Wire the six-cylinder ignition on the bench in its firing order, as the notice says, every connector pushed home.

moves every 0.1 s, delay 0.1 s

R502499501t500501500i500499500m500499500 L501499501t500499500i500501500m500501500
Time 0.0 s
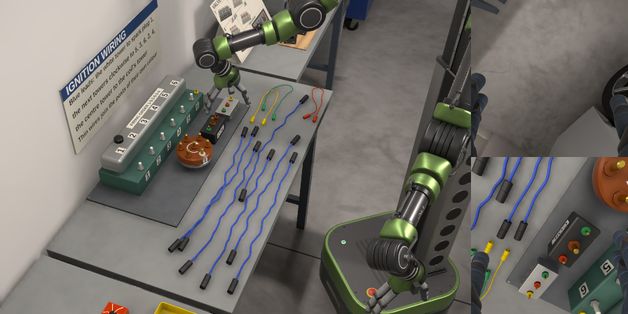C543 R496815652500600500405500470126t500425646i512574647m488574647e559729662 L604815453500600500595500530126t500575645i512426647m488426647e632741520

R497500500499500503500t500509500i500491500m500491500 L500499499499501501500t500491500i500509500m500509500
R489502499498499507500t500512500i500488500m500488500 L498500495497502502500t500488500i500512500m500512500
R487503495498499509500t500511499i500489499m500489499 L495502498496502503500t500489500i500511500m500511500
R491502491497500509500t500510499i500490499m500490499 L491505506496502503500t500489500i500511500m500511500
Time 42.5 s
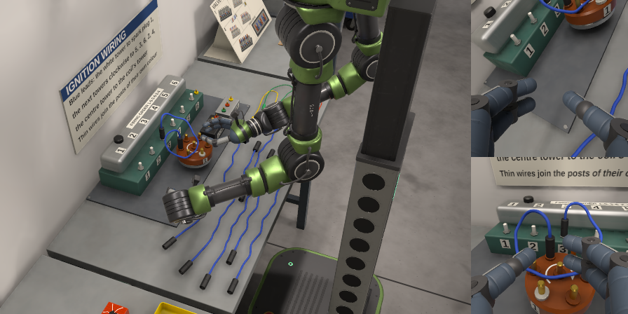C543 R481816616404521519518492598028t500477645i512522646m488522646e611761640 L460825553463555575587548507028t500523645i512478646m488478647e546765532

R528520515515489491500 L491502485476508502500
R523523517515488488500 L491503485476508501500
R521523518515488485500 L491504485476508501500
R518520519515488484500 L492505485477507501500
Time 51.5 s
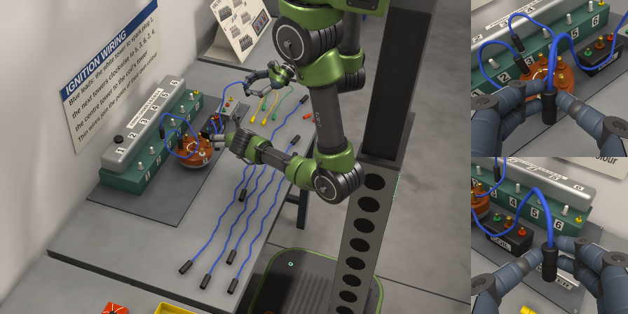C543 R514818683407536497487473595011t500486644i512514646m488513646e587764623 L490816611437550560577531555010t500514644i512487646m488487646e566758506

R509497513490511514500 L519493534517489498500
R508498511492508511500t500517493i500483493 L516495526514492498500t500478490i500520491m500521490
R506498507495506507500 L512496517509494498500t500482492i500517492m500518492
L508498509505497499500
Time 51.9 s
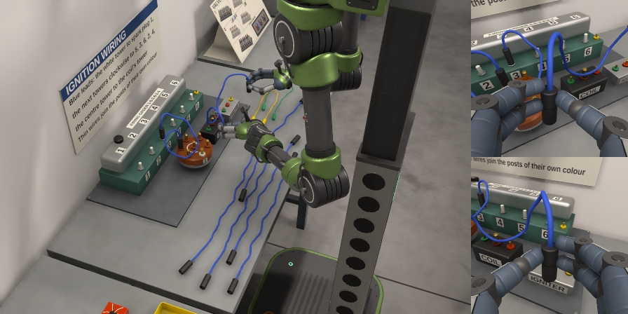C543 R517817687402521506502484599011t500486644i512514646m488513646e585764626 L495814622430539560570517570010t500514644i512487646m488487646e556760503

hold
hold
hold
hold
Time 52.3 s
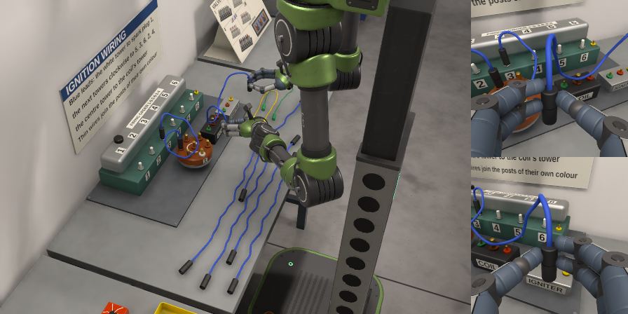C543 R518817688402518508506486599011t500485644i512514646m488513646e585764626 L497813625429537560568513572010t500514644i512487646m488487646e554760503

hold
hold
R500499499
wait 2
R492499499500500501500
R483498499
R467496499499499501500
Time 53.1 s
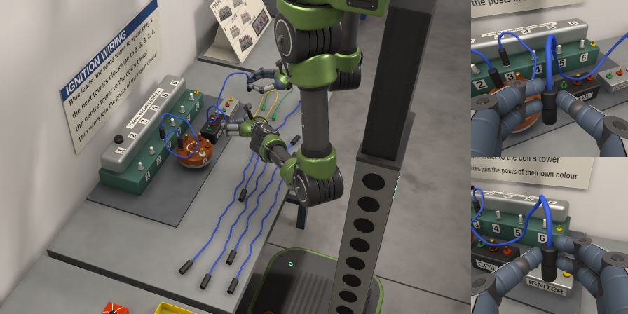C543 R516817688402517508506486599011t500485644i512514646m488513646e585764626 L497813625429537560568513572010t500514644i512487646m488487646e554760503

R454494499
R443493499498500501500
R438493499497500501500t500521490i500482491m500480490
R440495500497501501500t500524488i500479490m500478489
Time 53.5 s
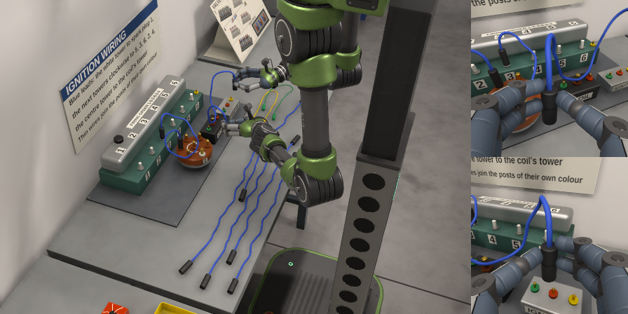C543 R502815688402517507505488599011t500485644i512514646m488513646e585765629 L497813625429537560568513572010t500514644i512487646m488487646e554760503

R445498501t500526486i500477489m500476488
R451501501
R455503501499500500500
R457504502
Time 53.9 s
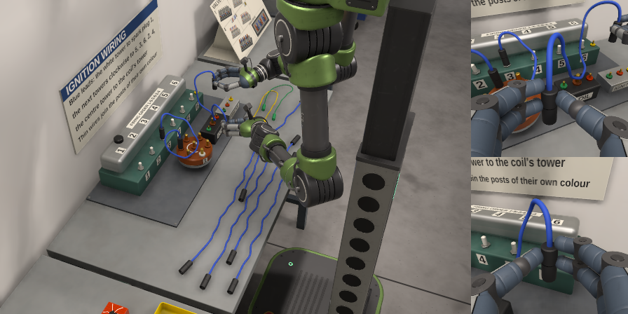C543 R484815689402516508506490599010t500486644i512514646m488512646e582765636 L497813625429537560568513572010t500514644i512487646m488487646e554760503

R458504502
R459505502
R461505502
R470506501
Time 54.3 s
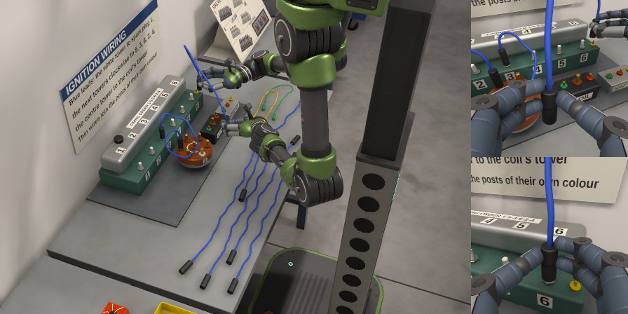C543 R470817689402516507506490599010t500486644i512514646m488512646e575764644 L497813625429537560568513572010t500514644i512487646m488487646e554760503

R481507500
R491505499t500521490i500481491m500480490
Rt500517493i500484493m500482493 L501499499
hold
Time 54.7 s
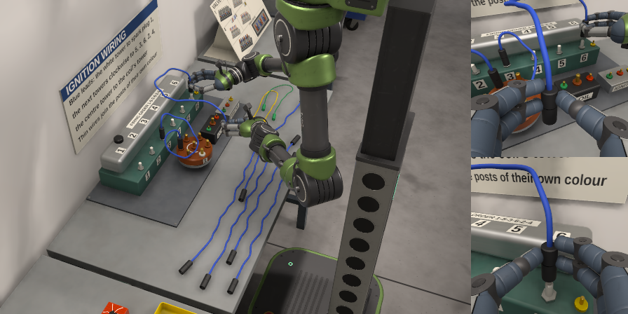C543 R463819690402517507506490599010t500486644i512514646m488513646e569762649 L497813625429537560568513572010t500514644i512487646m488487646e554760503

Rm500482492
hold
hold
hold
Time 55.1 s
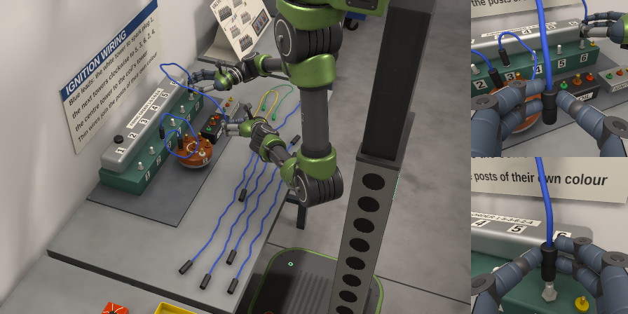C543 R463819690402517507506490599011t500485645i512514646m488512646e569762650 L497813625429537560568513572010t500514644i512487646m488487646e554760503

hold
hold
hold
R502504500501500500500
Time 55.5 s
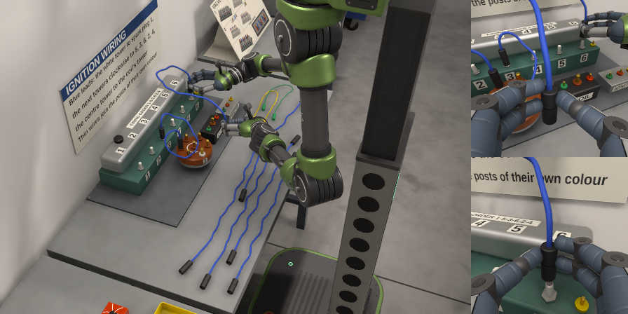C543 R463819690402517507506490599011t500485645i512514646m488512646e569762650 L497813625429537560568513572010t500514644i512487646m488487646e554760503

R502508500
R502509500501500499500
R501509500
R501507500
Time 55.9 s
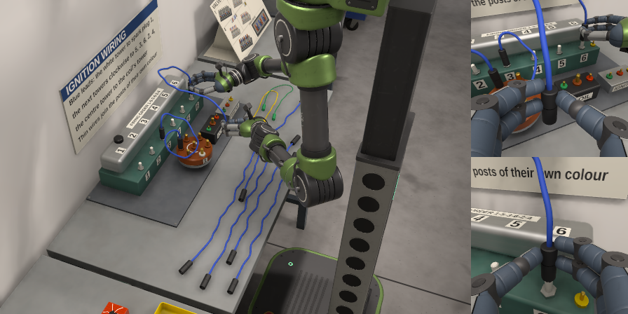C543 R463821690402517507506490599011t500485645i512514646m488512646e568762651 L497813625429537560568513572010t500514644i512487646m488487646e554760503

R501507499
R501507499
R501509499t500520491i500483492 Lt500482493i500518492m500519491
R501509499t500518492i500484493m500483492
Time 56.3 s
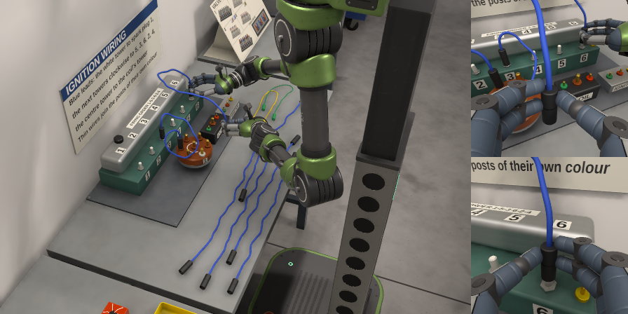C543 R463824690402517507506489599011t500485645i512514646m488512646e567761652 L497813625429537560568513572010t500514644i512487646m488487646e554760503

R501511499
R501512499
R502512499t500520491i500483492m500482491
R502512499t500523489i500481491m500480490 Lt500480491i500516492m500517492
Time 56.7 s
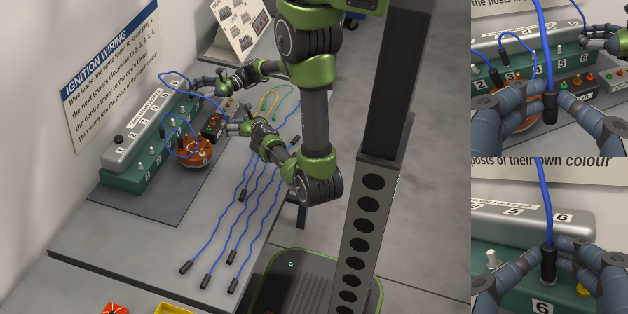C543 R463827690402517507506489599011t500485645i512514646m488512646e564760655 L497813625429537560568513572011t500515645i512488646m488488646e554760503

R501512499t500525487i500479490m500478489
R501511499500500499500t500527486i500477489m500477488
Rt500528484i500479490m500477489
R501507499
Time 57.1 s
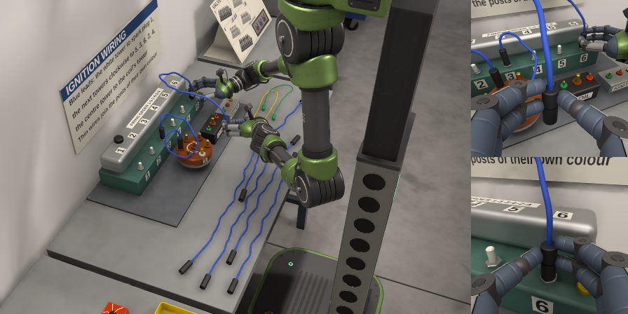C543 R464828690401515507506489599010t500485644i512514646m488512646e562759657 L497813624429537560568513572011t500515645i512488646m488488646e554760503

R501504499
R501500500
R500498500
R500497500
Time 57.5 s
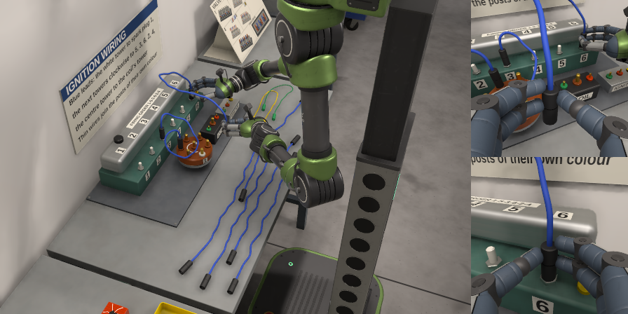C543 R463828690402517507506489599010t500486644i512514646m488512646e563760656 L497813624429537560568513572011t500515645i512488646m488488646e554760503

hold
hold
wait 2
Rt500515494i500489496m500488495
R501499499t500499500i500499500m500499500
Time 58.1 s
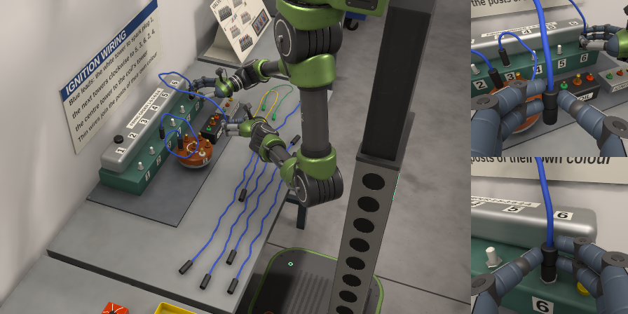C543 R463827690402518507505489599010t500486644i512514645m488512646e564760655 L497813625429537560568513572011t500515645i512488646m488488646e554760503

Rt500499500i500501500m500501500
Rt500498500i500503500m500503500
Rt500497500i500504500m500504500
Rt500495500i500506500m500508500
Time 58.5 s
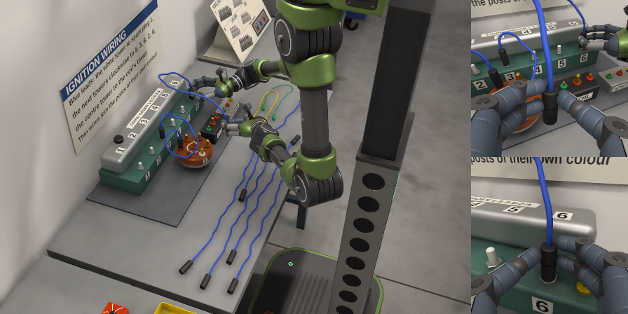C543 R464827690402517507505489599016t500483645i512516646m488515647e564760655 L497813625429537560568513572011t500515645i512488646m488488646e554760503

Rt500494500
Rt500497501
hold
hold
hold
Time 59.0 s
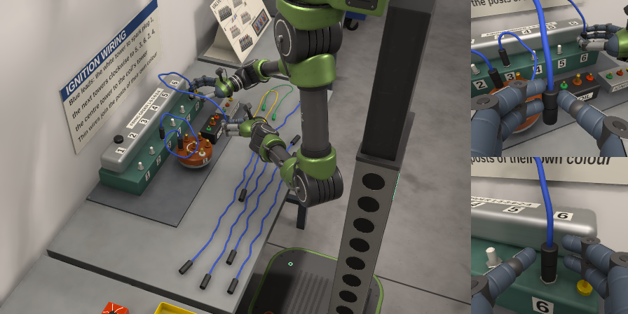C543 R463827690402517507505489599028t500477646i512521646m488522647e564760655 L497813625429537560568513572011t500515645i512488646m488488646e554760503

Rt500499500
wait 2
R500499499
hold
R502496498 L500500500501499501500
R505491498 L498500499502497502500
R507487498 L497500499503495503500
R507486499 L496500499504493503500
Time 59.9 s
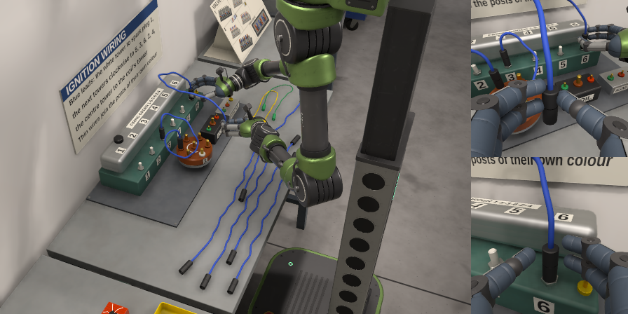C543 R464826690402517507505489599028t500477646i512521646m488522647e565761654 L496813625428535559567513573011t500515645i512488646m488488646e554760503

R509485499 L494500499504490504500
R514484499 L491501498505486505500
R518483499 L490501499506484506500
R519485498 L492501500506485506500
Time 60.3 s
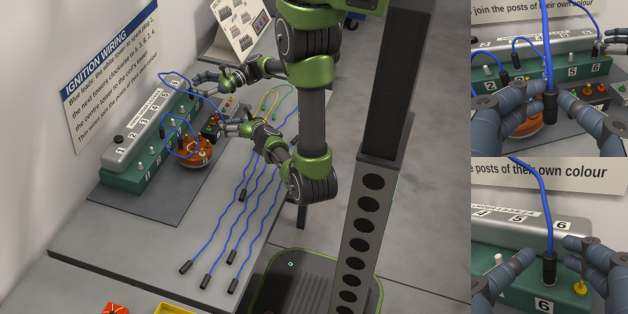C543 R467821689402518507505489599028t500477646i512521646m488522647e570762649 L493814624420529552557512581011t500515645i512488646m488488646e551761505

R524487498 L493501500505485506500
R534489497 L492501500504483506500
R544490496 L486502501503482506500
R550490496 L478503503503484505500
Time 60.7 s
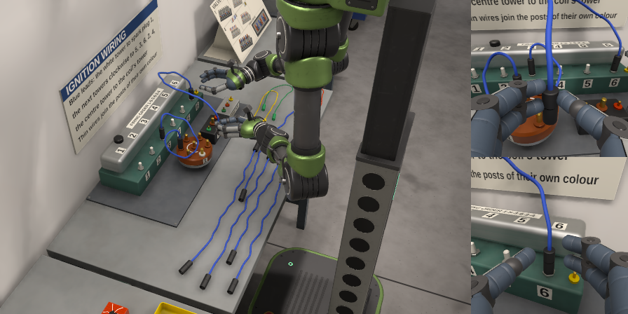C543 R476817689402518507505489599028t500477646i512521646m488522647e576764643 L490814624410521538541510591011t500515645i512488646m488488646e547762510

R554492496500501504500 L471504506502489503500
R558494497499503508500 L464504509
R560497497498505514500 L461505510
R559499498497508518500 L459505511500499500500t500479490i500515493m500516493
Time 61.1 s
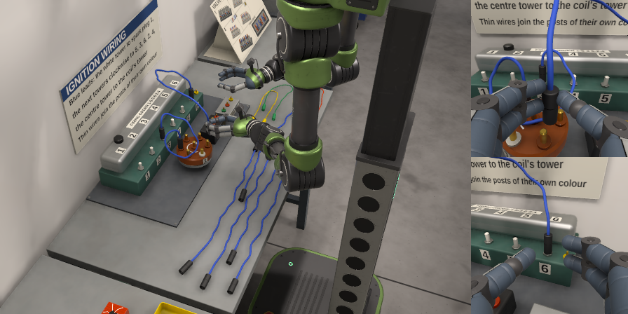C543 R493815688401513509507490599028t500477646i512521646m488522647e583765634 L481815626405517527529510595011t500515645i512488646m488488646e546764519

R556500498497510519500 L459506511t500478489i500517492m500518492
R551501498497511519500 L459505511t500479490i500516493m500516493
R543500498497510517500 L465506509m500517493
R533500498498508514500 L475508506
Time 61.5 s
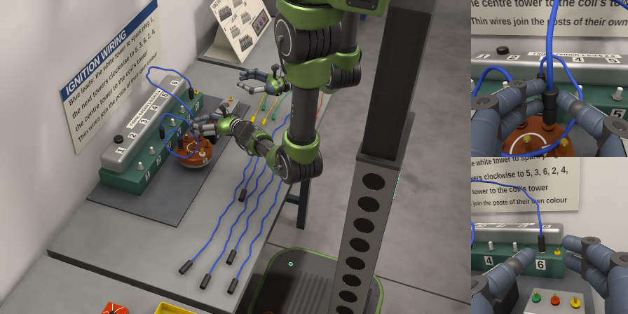C543 R511815688402494519519496598028t500477646i512521646m488522647e585765629 L467817630405517527529509595010t500515645i512487646m488488646e545765527

R522500499499506510500 L486507503
R512500499 L494505501
hold
hold
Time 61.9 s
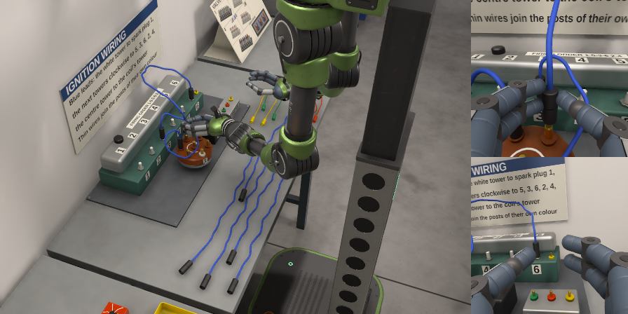C543 R518815688404484525525500597028t500477646i512521646m488522647e584765629 L462819632405517527529510595010t500515645i512487646m488488646e542765532

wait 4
R501499499 L500498499
L500498498
hold
hold
